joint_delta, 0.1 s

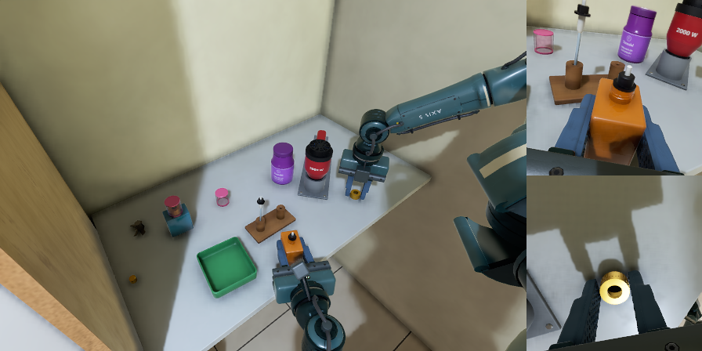R joints 75 122 -110 112 -95 56 -90, 146 -566 14, 0 0 -100, -98 19 0, 29. L joints 45 -15 -103 71 -43 -23 -86, 306 -356 38, 31 -94 -17, -95 -31 -2, 37. Torso joints 325. Base. Camera 303 14 573, 12 -73 -67, -99 -15 -1

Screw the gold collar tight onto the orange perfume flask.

R500500500500500500500471 L500500500500500500500490 B500500500
